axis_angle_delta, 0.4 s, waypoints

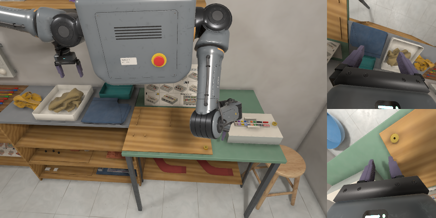R 77 -366 91, 1 0 -100, 43 90 0, 40. L 310 436 377, 0 0 -100, 0 100 0, 94. Base. Camera -668 -64 926, 77 0 -64, -2 -100 -3

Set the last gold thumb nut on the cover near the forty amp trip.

right position: -1.9 6.5 -2.3; rotation: 0.01 -0.01 1.00 19.1
left position: 0.0 0.0 0.0; rotation: 0.29 -0.96 0.00 0.1
base: 0.0 0.0 0.0
